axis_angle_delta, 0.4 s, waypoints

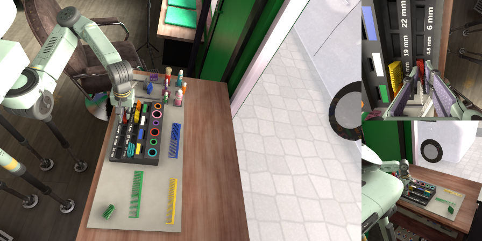R 533 69 66, -1 0 -100, -100 -1 1, 13. Base. Camera 683 -438 798, 11 57 -81, 99 4 16

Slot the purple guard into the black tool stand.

position: 0.4 1.1 3.8; rotation: 0.14 -0.87 0.48 0.4
base: 0.0 0.1 0.0
